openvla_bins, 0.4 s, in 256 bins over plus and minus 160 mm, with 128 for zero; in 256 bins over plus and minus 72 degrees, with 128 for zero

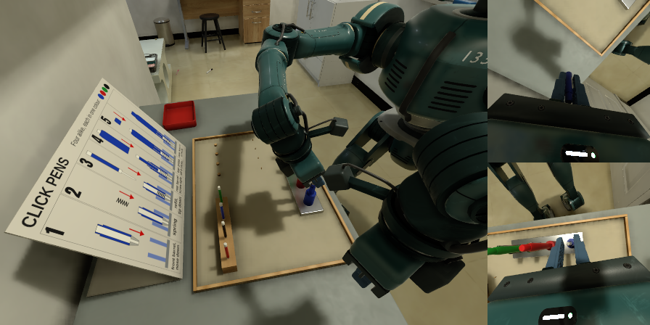R 162 34 502, 54 48 69, 26 69 -68, 20. L 170 150 304, 3 70 71, 85 -39 34, 13. Base. Camera 503, -3 -70 -72

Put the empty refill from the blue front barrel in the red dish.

128 128 128 128 128 128 12 128 128 128 128 128 128 20 128 128 128
